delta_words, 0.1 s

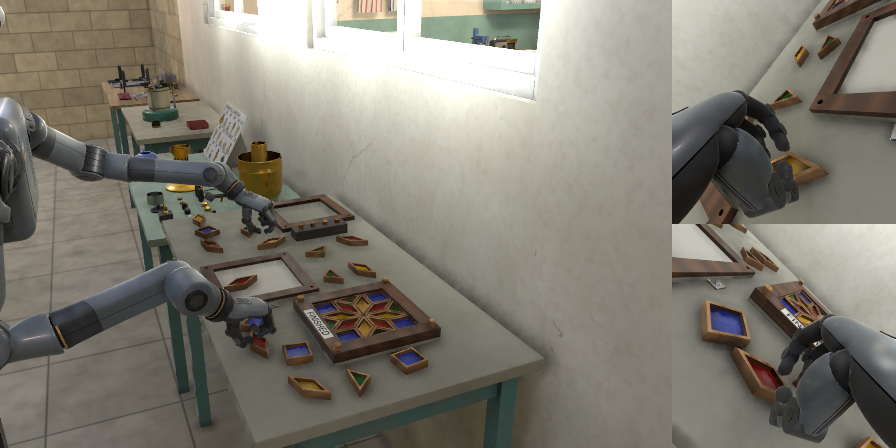R -179 694 1104, 16 98 13, 77 -20 60, 4, tips 17 32 108, 25 60 109, 6 44 75, -13 40 67. L -225 682 1665, 19 98 -5, -95 20 25, 3, tips 18 -32 108, 25 -60 108, 6 -44 75, -13 -41 67. Base. Camera 1547, -1 37 93, 100 2 0

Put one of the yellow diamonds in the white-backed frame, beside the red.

R right 0 open 1t500500500i500500500m500500500r500500500 L right 2 down 11 away 15 cw 1t500500500i501500500m500500500r500500499 B500500500
